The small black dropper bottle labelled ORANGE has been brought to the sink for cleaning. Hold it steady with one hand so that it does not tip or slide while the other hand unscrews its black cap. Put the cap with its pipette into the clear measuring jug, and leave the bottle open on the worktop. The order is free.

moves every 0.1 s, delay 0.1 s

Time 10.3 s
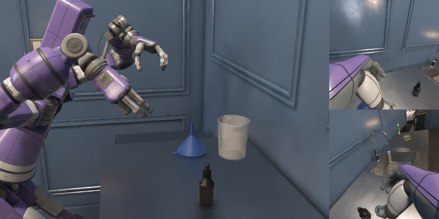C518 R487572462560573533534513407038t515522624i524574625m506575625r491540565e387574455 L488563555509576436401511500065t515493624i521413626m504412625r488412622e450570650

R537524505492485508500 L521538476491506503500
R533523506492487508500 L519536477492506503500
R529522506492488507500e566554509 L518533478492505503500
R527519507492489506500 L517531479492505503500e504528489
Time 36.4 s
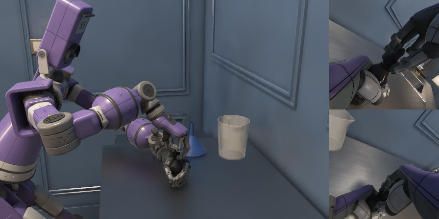C518 R508624504500600499597500475016t516531624i523565626m506560625r490540560e428589461 L505641494474523406404500527000t517458620i517447622m505458620r488451620e445623601

R500500501501454500500t500512497i499490497r500501498
R500500501501453500500
R500501501501453501500r500501499e505498501
R500500501501463501500t500506499i499495499m500496499
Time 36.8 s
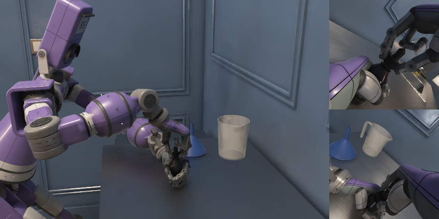C518 R508623504500600499591500540016t515531624i524565626m506560625r490541557e422590459 L505641494474523406404501527000t517458620i517448622m505458620r488451620e445623601

R499500501501480501500t501500500i500501500m500499500r500499501
Rt501499500m500501500r500499501
Ri500502500m500501500
Rt500498499i500502499m500502499
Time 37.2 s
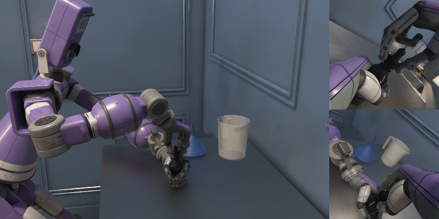C518 R508623504501600500573499569019t515530624i524566626m506562626r490540558e424589460 L505641494475523406404501526000t517458620i517448622m505458620r488451620e445623601

Rt500497500i500503500m500502499 Lt500477489i502514494m500501499r500501500
Rt500494500i500506500m500509499r500500503
Ri500504500m500509499r500500505
Rt500496500i500501500m501508499r500500506
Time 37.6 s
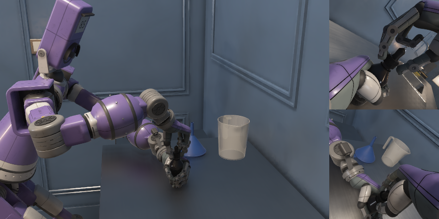C518 R508623504501600500573500569024t515528624i524569625m506565626r490540558e424589460 L505641494474523406404501527000t517458620i517447622m505458620r488450620e445623600

R501501500500500500500m500501500
R501501500500510500500r500500503
R501501500500528500500
R500501500500541500500m500499500
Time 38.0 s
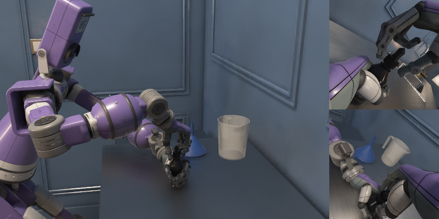C518 R508623504500600500576500565034t515523624i524571626m506572625r490540565e424589459 L505641494474523406404500527000t517458620i517447622m505458620r488450620e445623600

R500500500500546500500m500499500
R501500500500547500500
R501500500500548500500e516496506
R501501500500548500500
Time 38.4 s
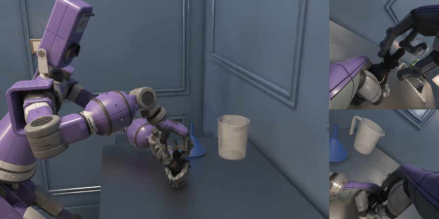C518 R507624504500600500600500509033t515523624i524571626m506571625r490540566e423589459 L505641494474523406404500527000t517458620i517447622m505458620r488450620e445623600

R501500500500547500500
R501501500500546500500e533494519 L500504501
R501500500500546500500 Le501504503
R501500500499537500500t500504500i500494500m500495500
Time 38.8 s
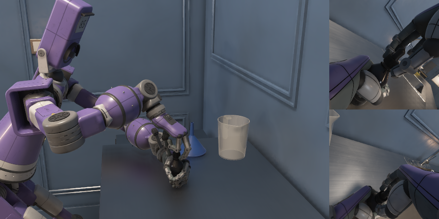C518 R507624504500600501583500444033t515523624i524571626m506571625r490540566e434587465 L505641494474523406404500527000t517458620i517447622m505458620r488450620e445623600

R500501500499520501500
Rt500504500i500494500m500495500e505495504
Rt500504500i500494500m500495500
Ri500494500m500495500
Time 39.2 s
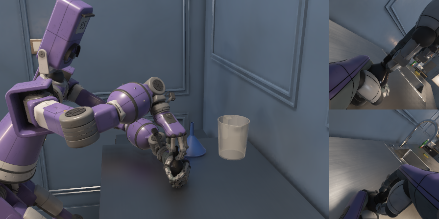C518 R507623504500600500560500420024t515527624i524565626m506566625r490540566e441586470 L505641494474523406404500527000t517458620i517447622m505458620r488450620e445623601

Rt500499500i500498499m500495500
Rm500495500
Rm500495500
Rm500495500
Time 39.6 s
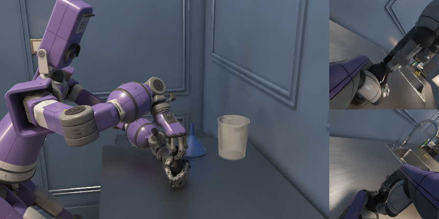C518 R507623504500600500560500420020t515527624i524563625m506560625r490540566e441586470 L505641494474523406404500527000t517458620i517447622m505458620r488450620e445623601

Rt500502500m500499500
Rt501507498i499497499m500498498r500500499 Li502515493m500500501r500502499
Rt501512497i499494499m500495497r500500497
Rt501514496i499493498m500494496
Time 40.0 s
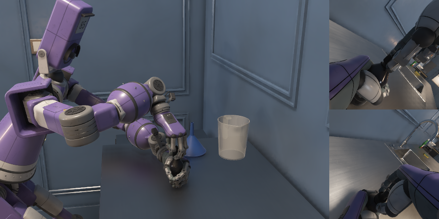C518 R507623504500600500560500420019t515527624i524563625m506558626r490540566e441586470 L505641494474523406404500527000t517458620i518447622m505458620r488450620e445623601

Rm500495498r500500497 Li494510496m500501499
R502500500500490500500t502514496m500495498r500500497
R502500500500472500500 Li494512495r501503499
R500500500501459500500t501508499i499495499m500496499r500500497 Lt500478490i497515493
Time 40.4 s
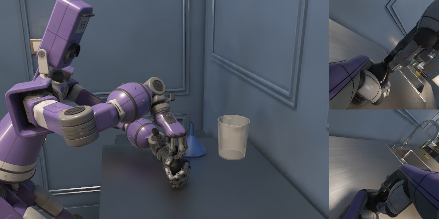C518 R507624504500600500561500421016t515529624i524562625m506557625r490540562e440586469 L505641494474523406404499527000t518457619i524448622m505457621r488450620e445623601

R499500500501453500500
R500500501500453500500t500509498i499493498m499495498r500501497
R500500501500453500500t500510497i499491497m499494497
R500501500501453500500t500512497m499493497
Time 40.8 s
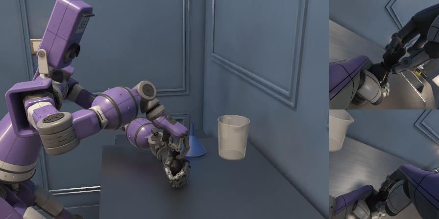C518 R508623504500600499597500475016t516530624i524564626m506558625r490541558e428588461 L505641494474523406404500527000t517457619i521448622m505457620r488450620e445623601

R500501500501453501500i498491497r500501499
R500500501501453501500
R500500501501453501500r500501499 Lt503475488i499514494m500502499r500502499
R499499500501463500500e508498503
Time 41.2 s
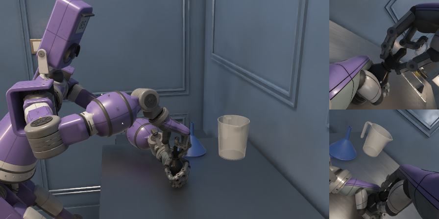C518 R508623504500600499591500541016t514530624i524563625m505558625r490542557e422589459 L505641494474523406404501527000t517457619i521448622m505457620r488450620e445623601

R499496500501480500500
R499496500
hold
hold
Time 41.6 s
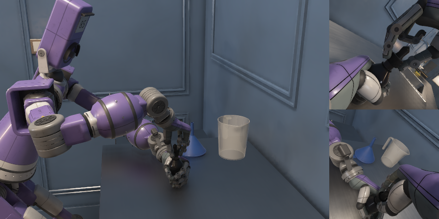C518 R508622504501600500573499569016t514530624i523563625m505558625r490542556e424589460 L505641494474523406404501527000t518457619i524448622m504458620r488450620e445623600

R500498500
R500495501t502510497i499492498m500495498r499501500
R499489501t501509497i499493498
R499485500t501508498
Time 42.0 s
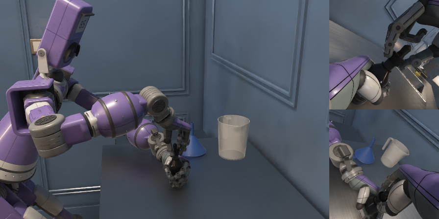C518 R508621504501600500573499569016t514530624i523563625m505558625r490543556e425589460 L505641494474523406404500527000t518457619i524448622m504458620r488450620e445623600

R500489500t501505499i500496499m501498499
hold
Rr501499501
hold
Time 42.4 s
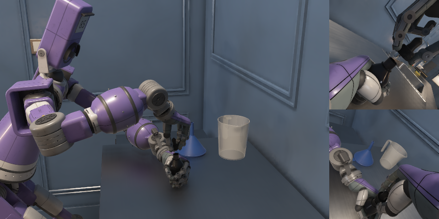C518 R507617504500600500573500569017t515528624i524563625m506558625r489543556e425588460 L505641494474523406404500527000t518457619i524448622m504458620r488450620e445623600

hold
Rm500498500r500500501
R501501499
hold
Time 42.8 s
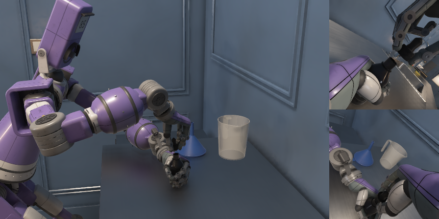C518 R507617504500600500573500569017t515528624i524563625m507558625r490542557e426588460 L505641494474523406404500527000t518457619i524448622m504458620r488450620e445623600

hold
hold
R500494500500501500500
R500487500500502500500
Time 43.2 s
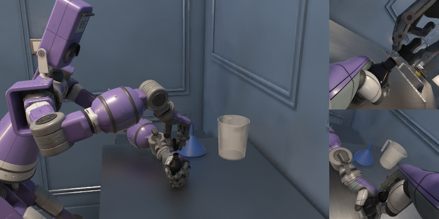C518 R508617504500600500573500569017t515528624i524563625m507558626r490543558e426588460 L505641494474523406404500527000t518457619i524448622m504458620r488450620e445623600

R501483500500506500500
R501484500500510500500
R500483500500513500500
R500480500500515500500 L500502501
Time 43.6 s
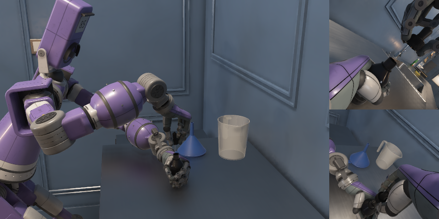C518 R508611504500600500578500562017t515528624i524563625m507558626r490543558e426587460 L505641494474523406404500527000t518457619i524448622m504458620r488450620e445623600

R501478500500518500500 L500500501
R501476500500519500500 L500498501t501476490i496513495m501502500r500501500
R500476500500519500500e504490504 Lt500489497i496504499m500493503r500493502
R501476502500518500500t501507499m499497499e507489505 Lt498516505i497483504m499471506r498475503
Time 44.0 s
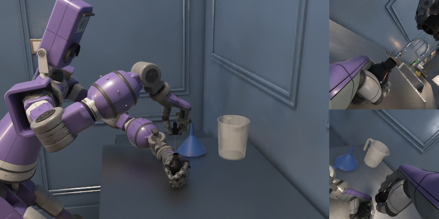C518 R508602504500600500591500541017t515528624i524563625m507558626r490543558e427585461 L505641494474523406404500527000t518457619i524448622m504458620r488450620e445623601

R509478511500517498500t501506499m499498499e513487509 Lt498532504i499469503m499455505r499466502
R519482521501514495500 Lt498539503i500471502m500465502r500475500
R529489531501508493500 Li499477499r501488499
R534496537502502491500 Lt500511500i499490499m500494499r501492499
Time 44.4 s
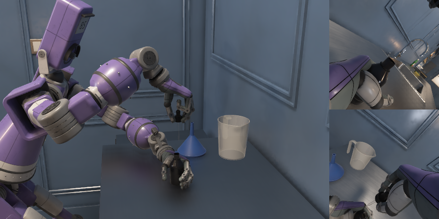C518 R512593508503600500598497518017t515528625i524563625m506558626r490543558e432580465 L505640494474522406404500527052t515485625i522420626m504417627r487418623e446623602

R536500540502500490500 Lt500501500i499497499m500497499
R535500540502500490500t501507498
R536499541501500490500t501508498i499495499m500498499
R537500541501500490500m500497499r500500499
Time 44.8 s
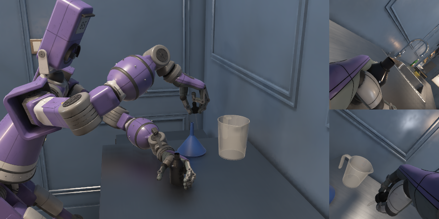C518 R527591524516599503597484516017t515529624i524563625m506558626r490543558e443578473 L505640494474523406404500527070t515496624i521410625m504411625r488410622e446623602

R536500539502500490500e523498526
R536500539502500490500e522497528
R534499537502500490500r500501499
R532500536501499490500
